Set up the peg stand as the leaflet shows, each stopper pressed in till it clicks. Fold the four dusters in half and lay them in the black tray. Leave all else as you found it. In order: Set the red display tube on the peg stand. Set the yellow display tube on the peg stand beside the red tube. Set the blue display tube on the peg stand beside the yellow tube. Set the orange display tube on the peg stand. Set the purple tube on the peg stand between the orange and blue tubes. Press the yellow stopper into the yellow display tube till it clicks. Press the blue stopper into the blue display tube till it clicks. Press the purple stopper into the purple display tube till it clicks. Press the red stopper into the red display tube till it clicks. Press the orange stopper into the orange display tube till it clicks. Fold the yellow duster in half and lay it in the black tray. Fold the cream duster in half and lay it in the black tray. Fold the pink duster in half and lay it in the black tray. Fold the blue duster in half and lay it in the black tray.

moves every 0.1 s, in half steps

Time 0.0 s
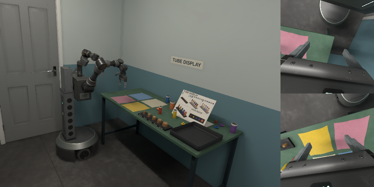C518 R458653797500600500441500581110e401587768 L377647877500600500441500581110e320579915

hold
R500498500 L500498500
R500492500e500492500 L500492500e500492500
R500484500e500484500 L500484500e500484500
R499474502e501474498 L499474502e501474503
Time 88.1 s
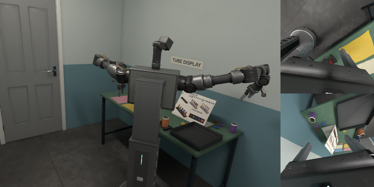C518 R721616626476585548419510442110e682555561 L461656723500600500524500597088e410567696

R505636535528438479500e538610529
R496634548527436476500e533600541
R487628564527432472500e528590557
R479616573526430469500e524584568
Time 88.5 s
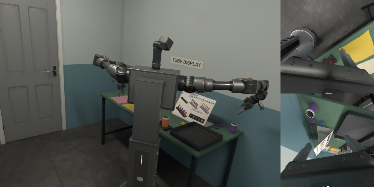C518 R721642635467580550453533418110e689575569 L461656723500600500524500597088e410567696

R474604584526426468500
R471590592527424466500e516562589
R471578596526424463500
R474560602527422459500
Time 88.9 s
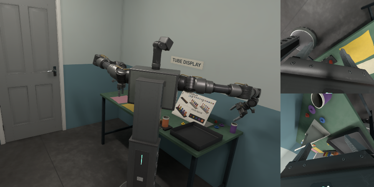C518 R716661652460579546506553415110e693588586 L461656723500600500524500597088e410567696

R474548600526420457500e501522602
R480530596525422456500e498508599
R487516594523422455500e491490600
R496504585518426456500
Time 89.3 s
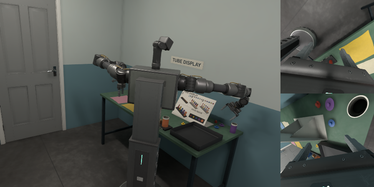C518 R712668669460583539556556439110e692591606 L461656723500600500524500597088e410567697

R507494568514430456500
R520492541507434455500
R535490510498442458500
R544488481490452461500
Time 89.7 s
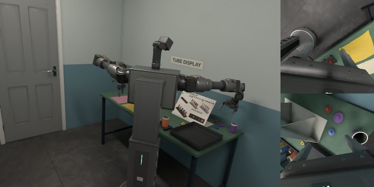C518 R715667681472592527593534482110e689586621 L461656723500600500524500597088e410567697

R550484467486462466500
R551482460484468472500
R548478461482472475500e492468525
R545476464483474478500
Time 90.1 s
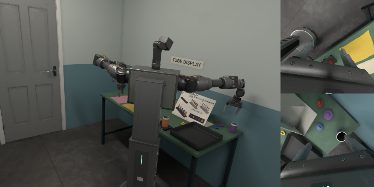C518 R725663674486598512599513503110e688580626 L461656723500600500524500597088e410567696

R539474468487478479500
R533474472487482484500
R527478476490486487500
R522482483491488490500
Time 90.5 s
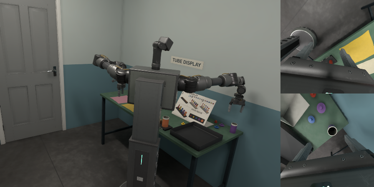C518 R732658668497600503599503516110e687576628 L461656723500600500524500597088e410568696

R516488487494494493500
R509494495497496497500
R503498497
hold
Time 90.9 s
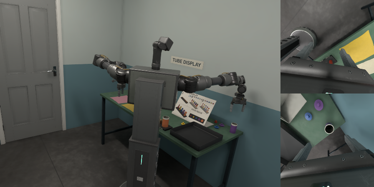C518 R734657667500600500598500519110e687575629 L461656723500600500524500597088e410568696

hold
hold
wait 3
R497500501
hold
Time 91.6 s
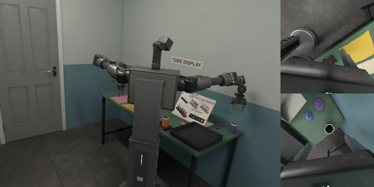C518 R734657667500600500598500519110e687575628 L461656723500600500524500597088e410568696

hold
hold
R502512501500500500470
R504526502
R507546503
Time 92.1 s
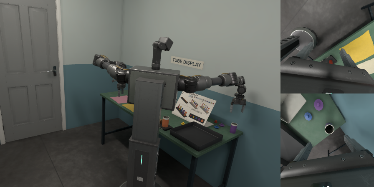C518 R734659667500600500598500519099e686576629 L461656723500600500524500597088e410568696

R510558506
R510572506
R510578506
R507582505
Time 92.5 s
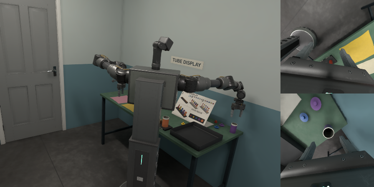C518 R736672668500600500598500519080e684586635 L461656723500600500524500597088e410568696

R507582505
R504578502
R504572502
R502562501
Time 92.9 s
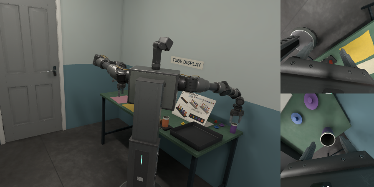C518 R736688668500600500598500519080e680599640 L461656723500600500524500597088e410568696

R500554500
R500540500
R500528500
R500514500
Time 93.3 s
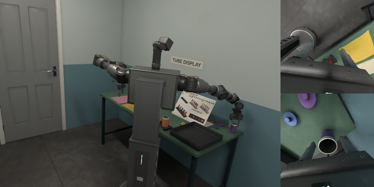C518 R736696668500600500598500519080e677608642 L461656723500600500524500597088e410568696

hold
hold
R500500500
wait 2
R500500500500500500496
hold
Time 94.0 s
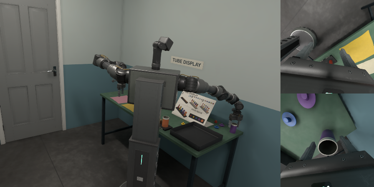C518 R736697669500600500598500519080e677608642 L461656723500600500524500597088e410568696

hold
hold
R500500500500500500496
hold
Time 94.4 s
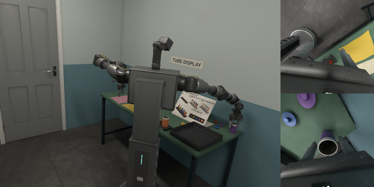C518 R736697669500600500598500519072e677608642 L461656723500600500524500597088e410568696

R500500500500500500496
hold
R501498498500500500496
hold
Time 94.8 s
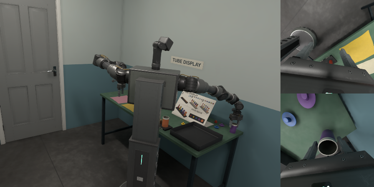C518 R736697668500600500598500519064e677608642 L461656723500600500524500597088e410568696

R500500500500500500496
hold
R500500500500500500496
hold
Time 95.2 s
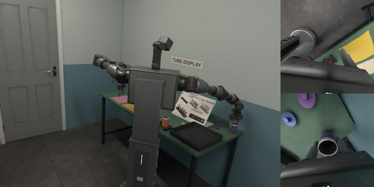C518 R737697669500600500598500519056e677609642 L461656723500600500524500597088e410568696

R500498500500500500496
hold
R498500499500500500496
hold
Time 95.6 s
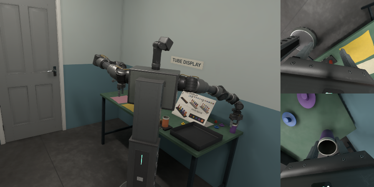C518 R736697669500600500598500519051e677608642 L461656723500600500524500597088e410568696

R500500500500500500496
R500500500500500500505
hold
hold
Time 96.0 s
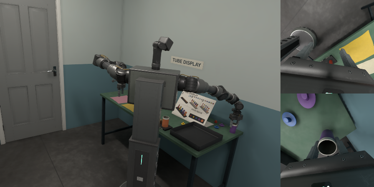C518 R736697669500600500598500519050e677608642 L461656723500600500524500597088e410568696

R500484500
R500466500
R500444500
R494432498e519440491
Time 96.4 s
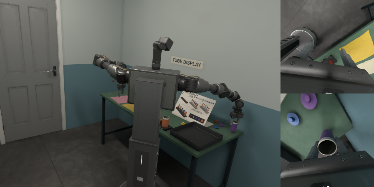C518 R737690669500600500598500519050e679603641 L461656723500600500524500597088e410568696

R481428494e534426464
R458436491497500501500e544420429
R434454486497498501500e550432395
R416468483499496502500
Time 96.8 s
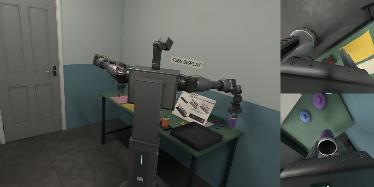C518 R728679667500600499598500520050e687588628 L461656723500600500524500597088e410567697

R404478480502494501500
R398484480
R398488480499496502500
R396488479499496502500
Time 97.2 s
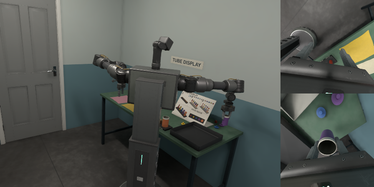C518 R709675663501600500597499523050e692584610 L461656723500600500524500597088e410567696

R397488482499496502500
R398490480499496502500
R397490484
R399492489498496504500
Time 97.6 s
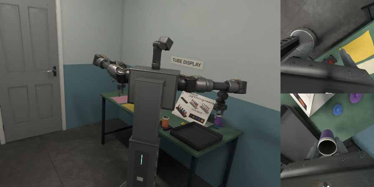C518 R689673660501600500597499526050e693584603 L461656723500600500524500597088e410567696

R398492501498494504500
R401494514499492502500
R402496527499492502500e491486559 Le502500501
R403498536499492502500e486474576 Le500500500
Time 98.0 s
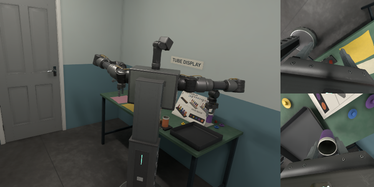C518 R670671663500600500595500531050e692583609 L461656723500600500524500597088e410567697

R405496541499492502500e480470587
R407496542500492500500e474484589
R406496544500492500500
R406496544499490502500e464488593
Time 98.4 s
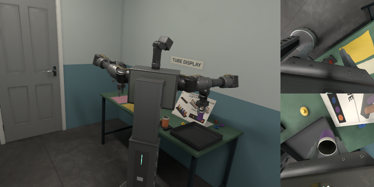C518 R652671672501600500593499536050e688579626 L461656723500600500524500597088e410567697

R406496544499490502500e456478597
R408494545500492500500e453480593
R406494546500492500500e450490590
R408496545500492500500e443498587
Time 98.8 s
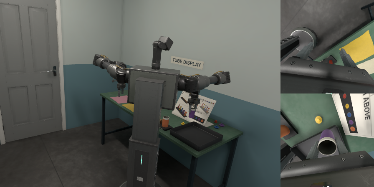C518 R636670679501600500591500541050e679576645 L461656723500600500524500597088e410567697

R406496544500490500500e437496586
R409496543500492500500e432496582
R409496543499492502500e430494575
R406496544501492503500e425496571
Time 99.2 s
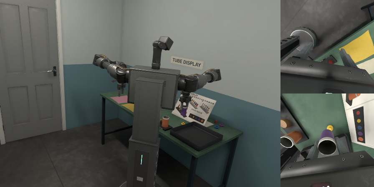C518 R616669689500600499588500547050e666575661 L461656723500600500524500597088e410567697

R407496542502490501500e423500566
R407494537502490501500
R406496524500492500500e418496557
R407496511500492500500e416480552
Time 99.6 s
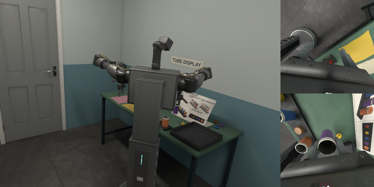C518 R597668695500600500585500552050e650575674 L461656723500600500524500597088e410568696

R406498492500492500500e419480545
R406500477500492500500e421490539
R406498466500492500500
R407498462499492502500
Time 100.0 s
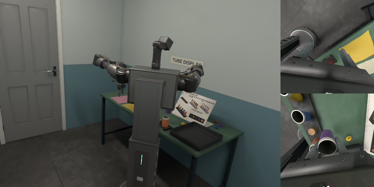C518 R581668692501600500583500556050e634572682 L461656723500600500524500597088e410567697

R410502461499492502500
R412506462500492500500
R430520469
R451538478500496500500
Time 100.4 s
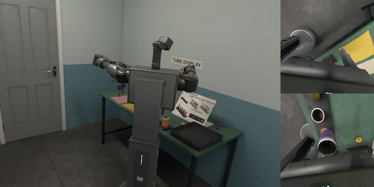C518 R563671684501600500580500560050e619575687 L460656723500600500524500597088e410567697

R477550488
R493554495
R502546501
R502534501
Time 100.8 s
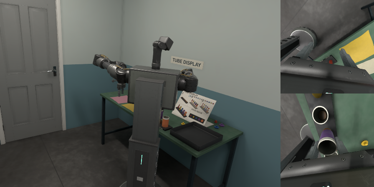C518 R562680684500600499579500561050e615583688 L461656723500600500524500597088e410567697

R500520500
hold
hold
hold
hold
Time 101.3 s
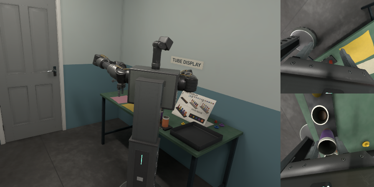C518 R562682684500600500579500561050e615586688 L461656723500600500524500597088e410567697

hold
R501498498
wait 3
R501502498
R499506497
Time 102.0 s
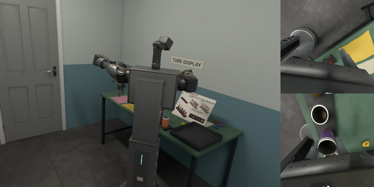C518 R562682683500600500579500561050e615586688 L461656723500600500524500597088e410567697

R500510496
R500512496
R501512498
R500512500
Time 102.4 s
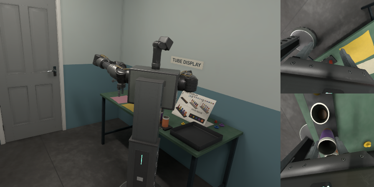C518 R562684683500600500579500561050e615587688 L461656723500600500524500597088e410567697

R500512500
R501512498
R501512498502500501500
R500512500
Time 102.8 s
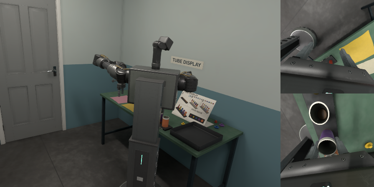C518 R562687683500600500579500561050e615589688 L461656723500600500524500597088e410567697

R500512500
R500512500
R500512500
R500512500
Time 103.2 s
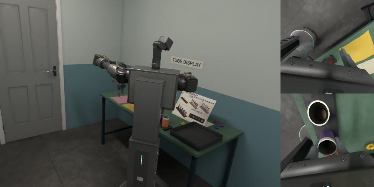C518 R562689683500600500579500561050e615592688 L461656723500600500524500597088e410567697

R501514498
R501514498
R500512500
R500510500
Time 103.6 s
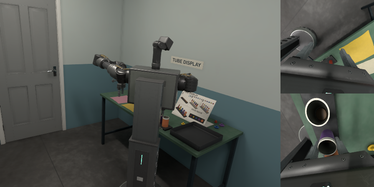C518 R562692683500600500579500561050e615594688 L461656723500600500524500597088e410567697

R500508500e497498501
R500500500e500500500
hold
hold
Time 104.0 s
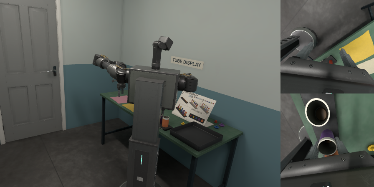C518 R562692683500600500579500561050e615594688 L461656723500600500524500597088e410567697

hold
hold
hold
R500500500500500500520
hold
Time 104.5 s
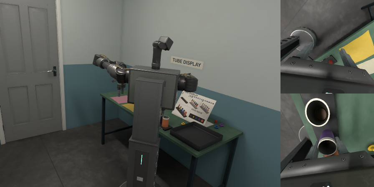C518 R562692683500600500579500561059e615594688 L461656723500600500524500597088e410567697

hold
hold
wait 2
R500494500
R500480500
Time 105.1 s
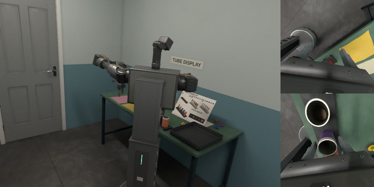C518 R562692683500600500579500561070e615594688 L461656723500600500524500597088e410567697

R500462500
R501442498
R505430498
R515428500
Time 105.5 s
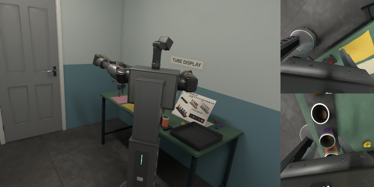C518 R562682683500600501579500561070e616586688 L461656723500600500524500597088e410567697

R533438505498504499500
R553460507498510499500
R572482508500514500500
R588498508500514500500
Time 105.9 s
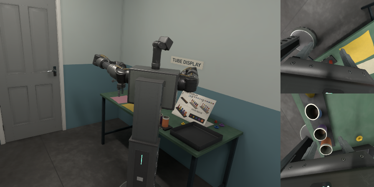C518 R571673684500600500583500556070e626579685 L460656723500600500524500597088e410567697

R596506509500514500500
R596510509500514500500
R596514509500516500500e584500459
R593518510500516500500
